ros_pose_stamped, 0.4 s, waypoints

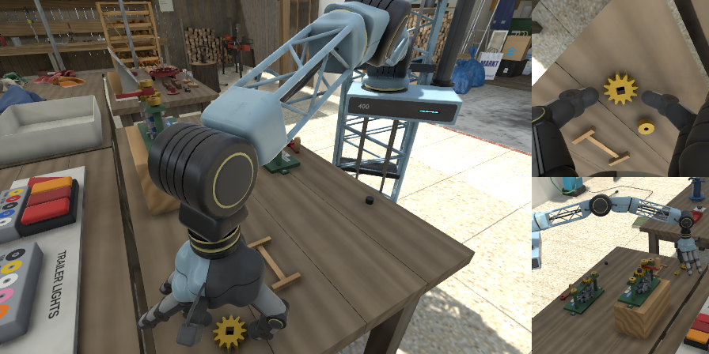R 979 -182 26, 0 0 -100, 12 -99 0, 58, tips 0 -42 165, 30 124 157, 0 40 167, -30 124 157. Base. Camera 1179 -36 436, -79 -31 -52, -36 93 -2
pose: {position: {x: 0.9787, y: -0.1815, z: 0.0259}, orientation: {x: 0.998, y: 0.062, z: -0.001, w: 0.000}}
gripper: {position: 0.0583}
thumb: {thumb_x: 0.0000, thumb_y: -0.0418, thumb_z: 0.1651}
index: {index_x: 0.0303, index_y: 0.1244, index_z: 0.1573}
middle: {middle_x: 0.0000, middle_y: 0.0398, middle_z: 0.1673}
ring: {ring_x: -0.0303, ring_y: 0.1240, ring_z: 0.1572}
base: {forward: 0.0000, left: 0.0000, turn_left: 0.000}

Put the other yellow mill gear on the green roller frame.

pose: {position: {x: 0.9795, y: -0.1818, z: 0.0134}, orientation: {x: 0.998, y: 0.062, z: -0.001, w: 0.001}}
gripper: {position: 0.0581}
thumb: {thumb_x: 0.0000, thumb_y: -0.0421, thumb_z: 0.1652}
index: {index_x: 0.0303, index_y: 0.1243, index_z: 0.1575}
middle: {middle_x: 0.0000, middle_y: 0.0393, middle_z: 0.1669}
ring: {ring_x: -0.0303, ring_y: 0.1237, ring_z: 0.1574}
